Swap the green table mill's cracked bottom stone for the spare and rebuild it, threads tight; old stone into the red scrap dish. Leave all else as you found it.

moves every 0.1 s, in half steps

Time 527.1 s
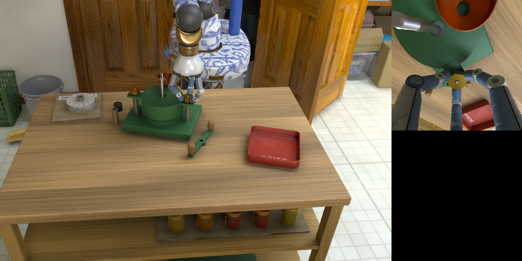C536 R502666514501600500592499539025t500479645i519511645m483509644e487572589

R500496503501380499500t500501500i500500501m501500500
R498496504500392500500t500499500i501500500m499500500e466516501
R498498504500414500500t500499500i501500500m499501500
R500498503500444500500t500499499i501500499m500501499
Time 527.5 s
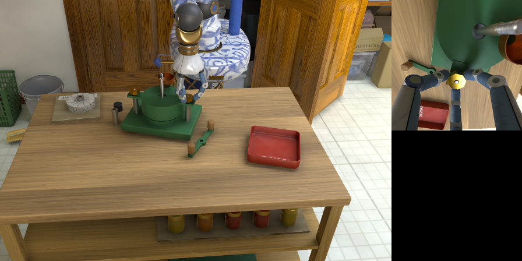C536 R502665515501600500544500590030t500477646i520512646m479510646e481575589

R501500501500476500500t500498499i502501499m500502499
Rt500494500i505503500m497504500
R499500501i505503501m495505501
Rt500496501
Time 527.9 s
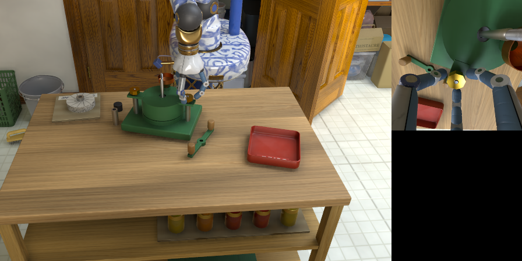C536 R502665515501600500539500592040t500471646i524514646m476514646e480575589

Rm497502501
Ri501501500
R501502499t500499500
hold
Ri501500500
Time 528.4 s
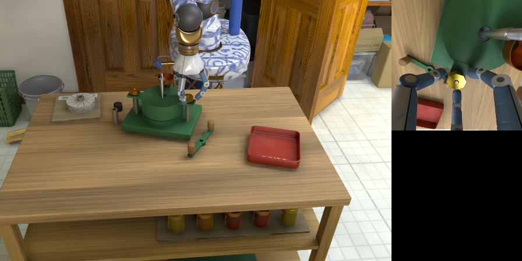C536 R502665515501600500539500592044t500470646i526515646m474515646e480575589

hold
hold
R500500500500534500500
R500500500500570500500
R501498501500594500500
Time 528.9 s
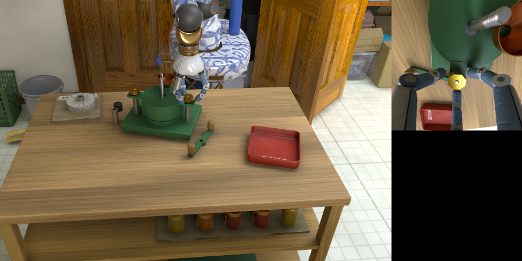C536 R502666515501600500567500574044t500470646i526515647m474515646e482574589

R501498501500608500500
R500498500500618500500
R500500500500620500500
R500500500500618500500
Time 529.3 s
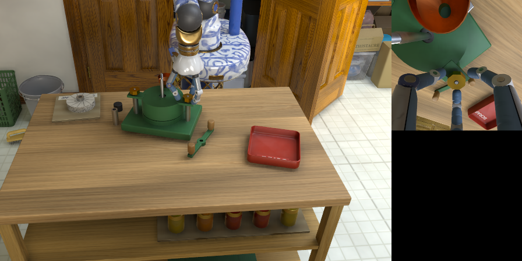C536 R502666515501600500600499497044t500470646i526515647m474515646e489571589

R500498500500616500500
R500498500500618500500e524492500
R500498500500618500500
R500500500500616500500
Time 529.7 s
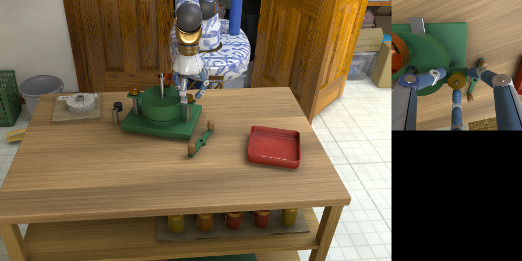C536 R502665515501600500563500422044t500470646i526515647m474515646e495569589

R500500500500618500500
R500500500500618500500
R500498500500618500500
R500498500500618500500
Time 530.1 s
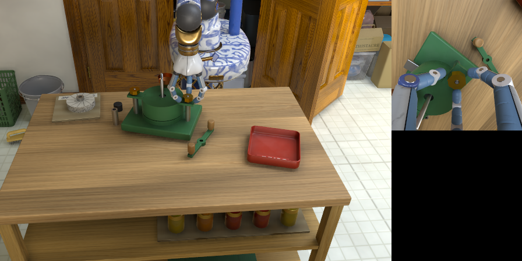C536 R502665515501600500481501402044t500470646i526515647m474515646e501567589

R500498500500618500500
R500500500500618500500
R500500500500618500500
R501500501500618500500e518498499
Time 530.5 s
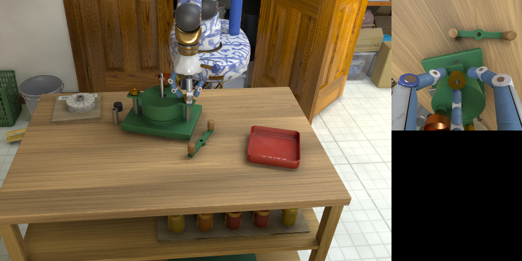C536 R502666515501600500412501452044t500470646i526515647m474515646e507567588

R501498501500616500500
R500498500500618500500
R500500500501618501500t500502500i498499500m502499500
R500500500501616501500t500504500i496498500m503498500
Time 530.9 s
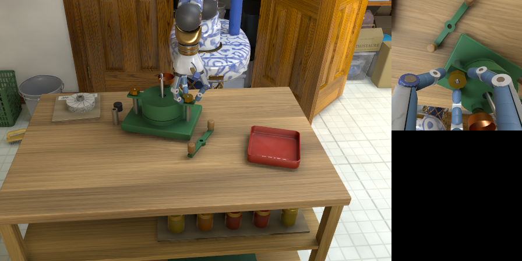C536 R502666515501600501407501536043t500471646i526515647m475515646e511567588

R500500500500614500500t500504500m503498500
R500500500500596500500t500504500i496498500m503498500
R500500500500572500500t500504500i496498500m503498500
R500498500500540500500t500504500i496498500m503498500
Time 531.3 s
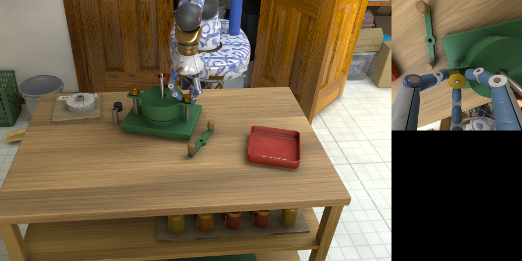C536 R502666515501600500446500584033t500476646i521512647m478513646e516567587

Rt500504500i496497500m504498500
Rt500504500i499500500m504498500
Rt500499500m504498500
R500500500500494500500t500503499i494497498m503498499
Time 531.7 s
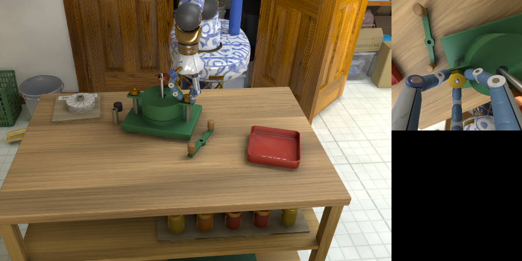C536 R502665515501600500448500585030t500477647i521512647m481511647e516567587

R500500500500466500500t500508496i487492494m509494495
R500500500500434500500t500511496i485491493m511493494
R500500500499406501500t500511496i486490493m512493494
R500500500499390501500t500512495i485489492m513493493
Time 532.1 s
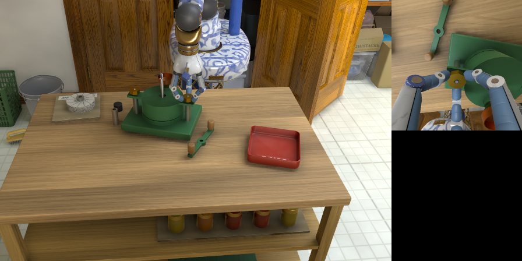C536 R502665515500600500412500547027t500479646i519512647m481511646e514567587

R500500500500384500500t500513494i484488491m515492492
R500500500500382500500i483488490m516491491e469500504
R500500500500382500500m516491492
R500498500500382500500
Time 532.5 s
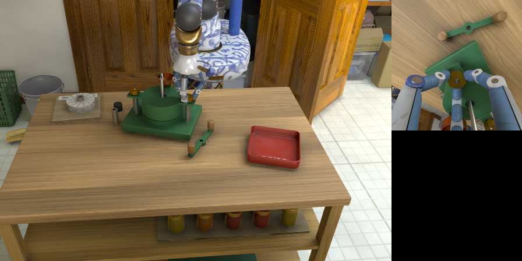C536 R502665515500600500407500463026t500479646i518512646m482511646e508567588

R501500501501382499500
R501500501500382500500
R500500500500382500500
R501500501500382500500i484487491
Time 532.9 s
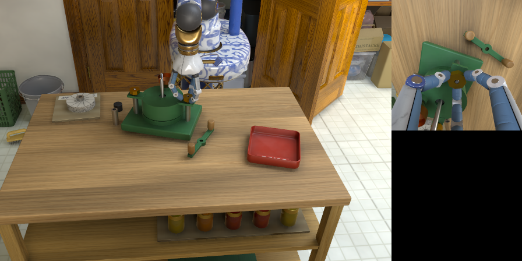C536 R502665515501600500469500405026t500479646i518512646m482511646e503567589

R501500501501380499500
R501500501500382500500e467506500
R501500501500382500500
R501500501500382500500
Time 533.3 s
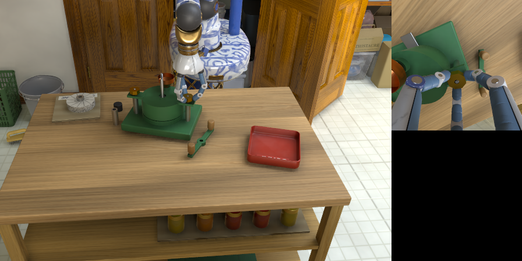C536 R502665514501600500553499415026t500479646i518512646m482511646e497568589

R501500501501382501500
R501500501501382501500
R500500503503382500500
R500500503501382499500i485486491
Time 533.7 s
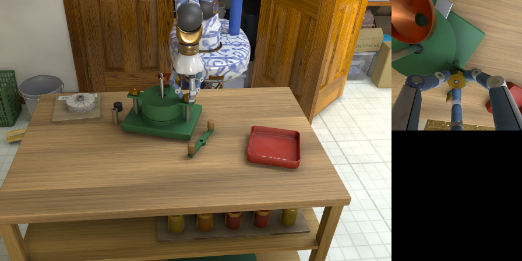C536 R502665514501600500599499486026t500479646i518511646m482510646e492570589

R499502501501382499500e463516501
R499502501500384500500
R499502501500382500500
R499502501501386501500t500510496i488490494m512493494
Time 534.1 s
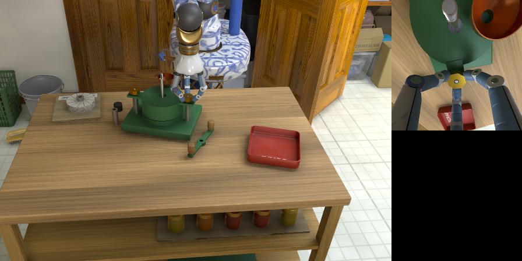C536 R502665515501600500575499566026t500479646i519511646m482511646e485573589

R499502501501402501500t500503499i496497498m504498498
R499502501500426500500t500499500i501500500m499500500
R499502501501460499500t500499500i501500500m499501500
Rt500498500i502500500m499501500
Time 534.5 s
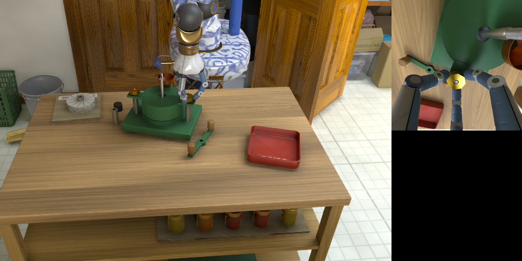C536 R502665515501600500539499592030t500477646i520512647m480511646e481575589

Rt500498500i502501500m499501500
Rt500494500i506503500m495503500
Rm494503500
R501500499500504500500
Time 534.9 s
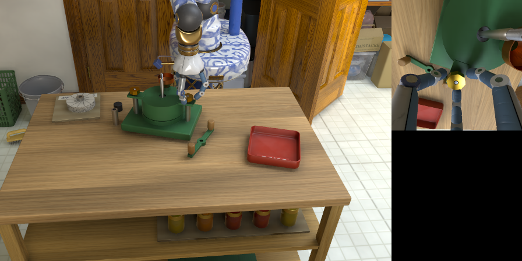C536 R502665515501600501539499592041t500471646i525514647m475514646e481575589

R501500499500530500500
R500498500499564501500t500499500
R499498501499592501500e520486504
R501500501500608500500
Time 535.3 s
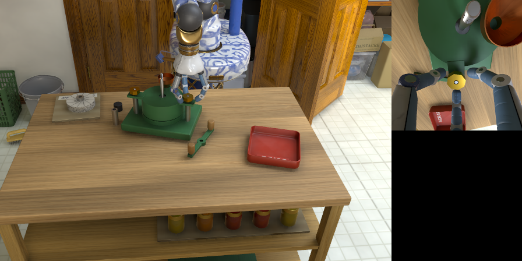C536 R502665515501600500579499561044t500470646i526515647m474515646e484573589

R500500500500616500500
R501498499500618500500
R500498500500620500500
R500498500499618501500
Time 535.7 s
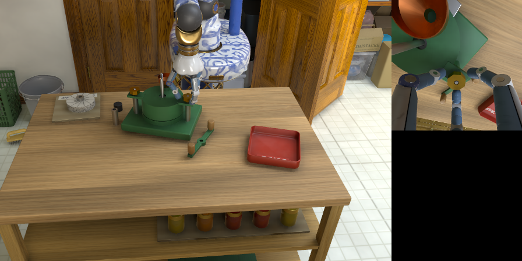C536 R502665515501600501598499478044t500470646i526515647m474515646e490570589

R500498500499618501500
R500500500500618500500
R500500500500618500500
R500500500500616500500
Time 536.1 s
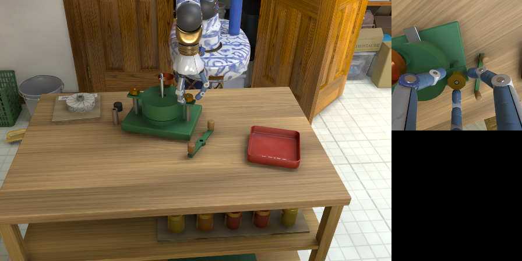C536 R502665515501600501546500411044t500470646i526515647m474515646e497568589

R500498500500616500500
R500498500500616500500e520494501
R500498500500618500500
R499500501500618500500
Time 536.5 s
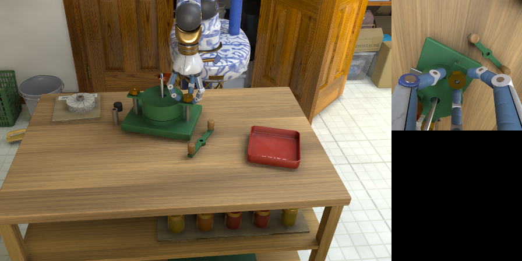C536 R502665515501600501462501408044t500470646i526515647m474515646e502567588

R500500500499618501500
R500500500499618501500
R500500500500616500500
R500500500500618500500
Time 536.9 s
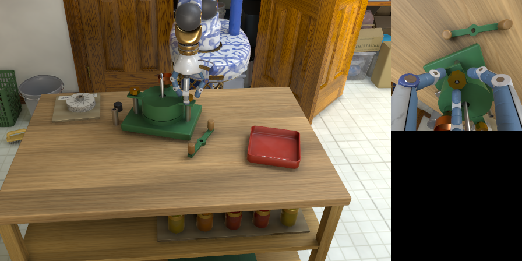C536 R502665515501600500405501469044t500470646i526515647m474515646e508567588

R500498500500618500500
R501498501500618500500t500502500i498499500m501500500
R500500500500618500500t500505500i495497500m504498500
R500500500500616500500e517502498
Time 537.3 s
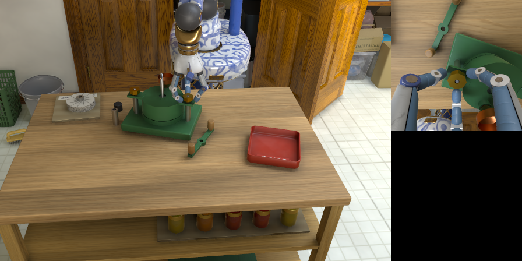C536 R502665515501600500416501554039t500473646i523513647m475514646e513567587

R500500500500598500500t500505500i495497500
R499500501500574500500t500504500i495497500m504498500
R500500500500542500500t500504500i495497500
R500500500500516500500t500499500i499500499m503498500
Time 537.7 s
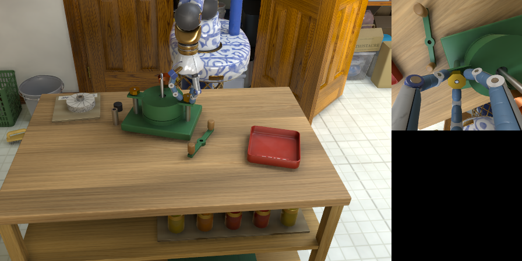C536 R502665514501600500448501586031t500477647i520511648m479512646e516567587

Rm504498500
R501500501i500501499
R501500501501496501500t500501500i498500500m500501500
R500498500500468500500t500507498i491496497m506497497
